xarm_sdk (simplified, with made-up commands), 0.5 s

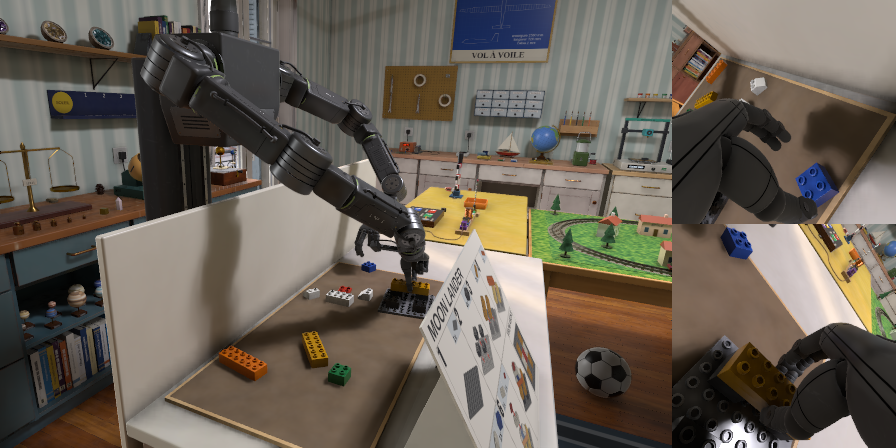R 516 85 50, 12 1 -99, -3 100 0, 25, tips 12 19 104, 19 56 105, 6 57 104, -8 36 48, -18 35 43. L 362 237 73, 0 0 -100, 41 91 0, 56, tips 12 -5 104, 20 -73 105, 6 -73 105, -9 -33 56, -18 -33 50. Base. Camera 644 -920 481, -30 91 -27, 95 32 3
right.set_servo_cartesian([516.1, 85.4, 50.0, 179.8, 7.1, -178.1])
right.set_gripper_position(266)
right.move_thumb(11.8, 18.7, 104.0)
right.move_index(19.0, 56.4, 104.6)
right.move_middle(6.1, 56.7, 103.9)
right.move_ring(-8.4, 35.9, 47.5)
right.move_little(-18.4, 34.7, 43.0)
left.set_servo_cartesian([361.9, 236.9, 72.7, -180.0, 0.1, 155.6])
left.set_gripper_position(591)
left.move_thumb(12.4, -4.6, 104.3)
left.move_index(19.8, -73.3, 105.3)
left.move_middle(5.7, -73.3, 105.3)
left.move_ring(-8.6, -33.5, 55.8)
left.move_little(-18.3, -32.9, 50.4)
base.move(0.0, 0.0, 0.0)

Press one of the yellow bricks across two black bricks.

right.set_servo_cartesian([516.2, 84.7, 49.1, 180.0, 6.8, -177.9])
right.set_gripper_position(277)
right.move_thumb(11.8, 17.2, 104.0)
right.move_index(19.2, 57.3, 104.5)
right.move_middle(6.0, 57.8, 103.8)
right.move_ring(-8.5, 35.3, 48.0)
right.move_little(-18.1, 34.7, 43.0)
left.set_servo_cartesian([364.2, 237.7, 71.6, -179.9, 0.0, 155.6])
left.set_gripper_position(593)
left.move_thumb(12.3, -4.7, 104.3)
left.move_index(19.8, -72.9, 105.2)
left.move_middle(5.9, -73.7, 105.4)
left.move_ring(-8.7, -33.4, 55.8)
left.move_little(-18.0, -32.9, 50.4)
base.move(0.3, 0.0, 0.0)
